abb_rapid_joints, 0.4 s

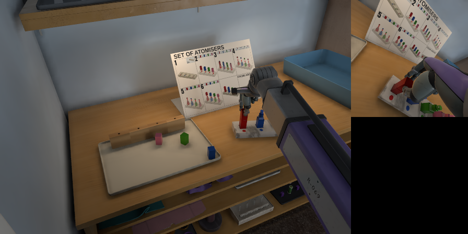R joints 35 98 109 -5 -61 7, 621 -400 909, 0 -2 -100, 75 -66 1, 19, tips 14 30 122, 24 64 123, 6 64 122, -8 28 65, -17 31 56. Torso joints 522. Base. Camera 170 331 1466, 63 -52 -57, -66 -75 -5
MoveAbsJ [35.0,98.5,109.2,-4.9,-61.1,6.7], vmax, fine, tool0;
g_MoveTo 18.6;
Set_thumb [14.3,30.4,121.6];
Set_index [23.8,63.9,123.0];
Set_middle [5.9,64.1,122.5];
Set_ring [-7.9,28.5,64.7];
Set_little [-16.5,30.5,55.9];
Set_torso [522.2];
Set_base [0.0,0.0,0.0];

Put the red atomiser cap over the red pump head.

MoveAbsJ [35.1,97.9,108.5,-4.9,-60.6,6.7], vmax, fine, tool0;
g_MoveTo 3.8;
Set_thumb [16.0,51.4,113.7];
Set_index [22.4,53.8,120.7];
Set_middle [5.4,52.1,117.4];
Set_ring [-8.2,28.7,63.4];
Set_little [-16.1,30.5,56.7];
Set_base [-0.1,0.0,0.0];
